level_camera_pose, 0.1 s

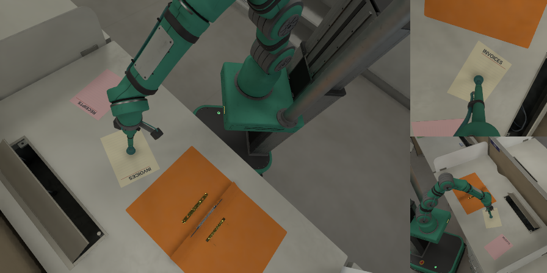R -164 762 259, -14 99 -9, -30 -13 -95, 40. Camera 782, 13 91 40, 99 -15 0
R459691315486599491470487405040

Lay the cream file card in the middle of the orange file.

R458695314486599491470487406040
